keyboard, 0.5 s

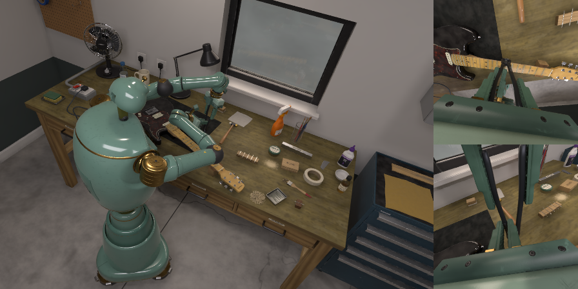R 51 1019 1235, 69 48 53, 64 -8 -76, 9. L 74 966 1237, -17 98 -13, 62 0 -78, 45. Base. Camera 1225, 8 69 72, 99 -12 0

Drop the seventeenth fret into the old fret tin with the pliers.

R> x9 L> x12 B 49 -110 -3.9
